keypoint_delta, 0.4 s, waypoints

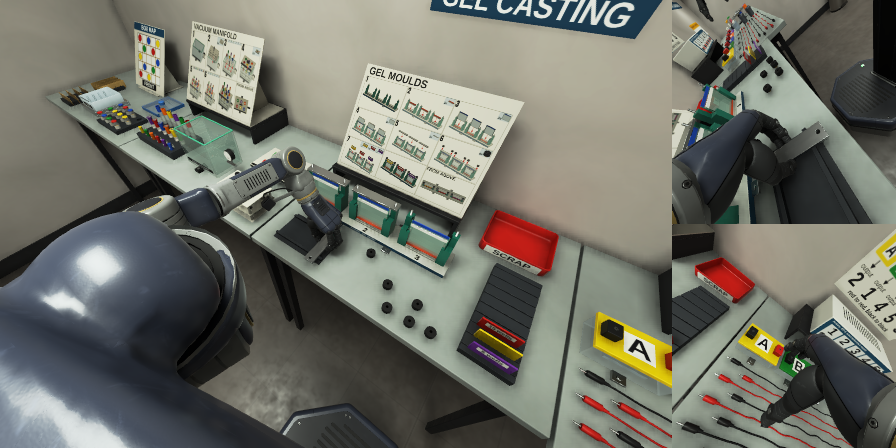R 540 414 40, 0 100 0, 60 0 80, 96, tips 15 -12 123, 21 106 124, 4 106 125, -13 107 122, -28 104 102. L -35 593 452, 0 100 0, -81 0 59, 24, tips 15 -28 124, 23 -67 125, 6 -66 126, -10 -40 60, -21 -39 55. Base. Head 37 49. Camera 617, 0 75 66, 100 0 0

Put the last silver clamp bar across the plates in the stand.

R500500499 L540460490509500486491500514t502478493i499511497m500512496r500499497l500499498 B500500500
